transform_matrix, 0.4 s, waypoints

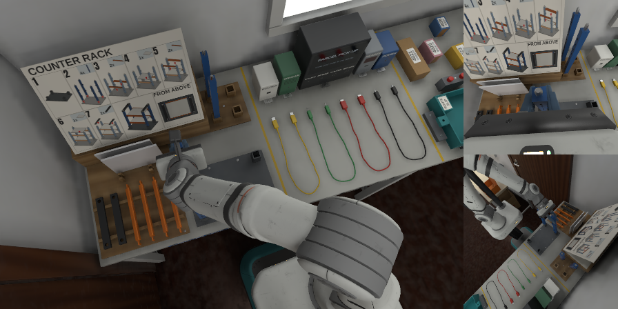R 537 268 1071, 70 -5 -71, -7 -100 0, 20. Camera 206 235 1894, 30 -10 -95, -35 -94 -1
matrix: 0.707 -0.067 0.704 0.537 -0.045 -0.998 -0.049 0.268 0.706 0.003 -0.708 1.071; gripper: 0.020

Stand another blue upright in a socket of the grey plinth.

matrix: 0.708 -0.068 0.703 0.537 -0.045 -0.998 -0.050 0.268 0.705 0.004 -0.709 1.061; gripper: 0.000
